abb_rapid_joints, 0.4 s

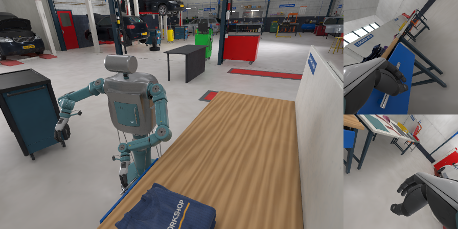R joints 59 59 -49 127 46 -85 56, 493 -257 933, 0 0 -100, 100 0 0, 36, tips 15 21 125, 21 72 125, 4 73 125. L joints 54 28 -89 92 -6 -90 102, 525 193 708, 22 25 -94, -86 -40 -31, 5, tips 15 -37 125, 21 -57 126, 4 -56 125. Torso joints 261. Base. Camera 1226 785 1623, -83 -33 -45, -35 94 -3
T_ROB_R: MoveAbsJ [59.1,59.1,-49.1,126.7,45.7,-84.5,56.1], vmax, fine, tool0;
T_ROB_R: g_MoveTo 36.0;
T_ROB_R: Set_thumb [15.4,21.4,124.5];
T_ROB_R: Set_index [21.0,72.2,125.2];
T_ROB_R: Set_middle [3.9,72.6,125.0];
T_ROB_L: MoveAbsJ [54.2,27.7,-88.7,92.0,-5.7,-90.4,102.1], vmax, fine, tool0;
T_ROB_L: g_MoveTo 5.1;
T_ROB_L: Set_thumb [15.3,-36.6,124.6];
T_ROB_L: Set_index [21.3,-57.2,125.7];
T_ROB_L: Set_middle [4.1,-56.1,124.6];
Set_torso [261.3];
Set_base [0.0,0.0,0.0];

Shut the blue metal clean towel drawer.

T_ROB_R: MoveAbsJ [59.2,59.0,-49.1,126.9,45.6,-84.8,56.2], vmax, fine, tool0;
T_ROB_R: Set_thumb [15.2,20.8,124.4];
T_ROB_L: MoveAbsJ [54.6,31.6,-89.3,92.1,-6.0,-89.8,104.5], vmax, fine, tool0;
T_ROB_L: g_MoveTo 8.5;
T_ROB_L: Set_thumb [15.3,-36.4,124.6];
T_ROB_L: Set_index [21.3,-57.4,125.8];
T_ROB_L: Set_middle [2.1,-63.7,127.1];
Set_base [0.0,-0.1,0.0];
